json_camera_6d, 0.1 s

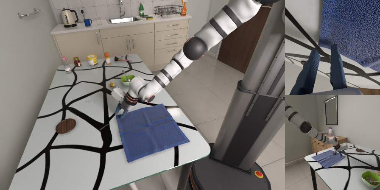R -108 109 752, -43 73 53, 75 62 -24, 29. Camera 553, -5 -81 -59
{"arm": {"position": [-0.108, 0.109, 0.752], "rotation": [0.502, -0.292, 0.814, 0.748, 0.619, -0.239], "gripper": 0.029}}

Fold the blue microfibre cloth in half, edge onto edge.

{"arm": {"position": [-0.107, 0.088, 0.733], "rotation": [0.512, -0.292, 0.808, 0.747, 0.615, -0.252], "gripper": 0.032}}
